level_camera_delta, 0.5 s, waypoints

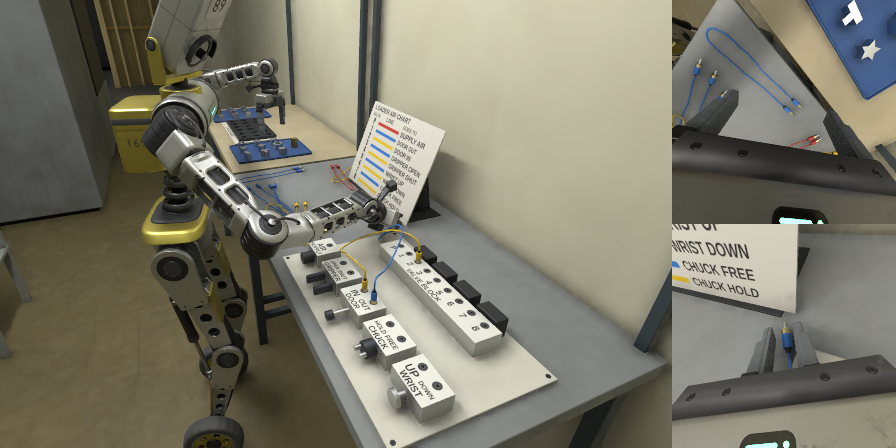R 171 579 1049, 50 59 63, 78 0 -62, 24. L -244 424 1542, 0 100 0, 52 0 85, 110. Base. Camera 1491, 0 49 87, 100 0 0

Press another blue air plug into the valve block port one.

R500519500500500500500 L500500500 B500500500
